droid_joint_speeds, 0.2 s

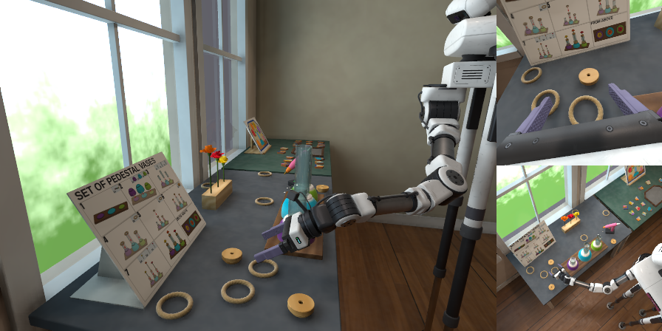R joints -95 58 65 58 -89 -45 -133, 661 636 854, 83 21 -52, 24 -97 0, 105. Torso joints 679. Base. Camera 393 1273 1255, 43 -87 -26, -90 -44 0

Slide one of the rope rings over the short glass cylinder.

[0.02, -0.06, -0.02, -0.06, -0.01, 0.02, 0.10, 0.04, 0.000, 0.000, 0.000, 0.00]
